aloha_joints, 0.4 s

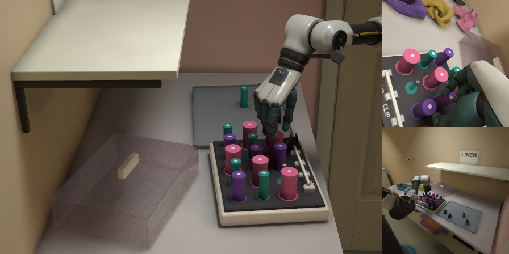R joints -3 40 108 45 -65 -6, 430 -370 145, -3 1 -100, 95 30 -2, 17, tips 15 24 125, 15 69 125, 7 44 74, -10 40 66, -22 39 59. Torso joints 435. Base. Camera 1167 652 826, -40 -79 -47, -89 46 -3
[-0.052, 0.703, 1.886, 0.789, -1.140, -0.103, 0.18, 0.015, 0.024, 0.125, 0.015, 0.069, 0.125, 0.007, 0.044, 0.074, -0.010, 0.040, 0.066, -0.022, 0.039, 0.059, 0.435, 0.000, 0.000, 0.000]

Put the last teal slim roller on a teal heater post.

[-0.257, 0.925, 1.894, 0.691, -0.905, 0.332, 0.17, 0.015, 0.024, 0.125, 0.015, 0.069, 0.126, 0.007, 0.044, 0.074, -0.010, 0.040, 0.066, -0.022, 0.039, 0.059, 0.435, 0.000, 0.000, 0.000]
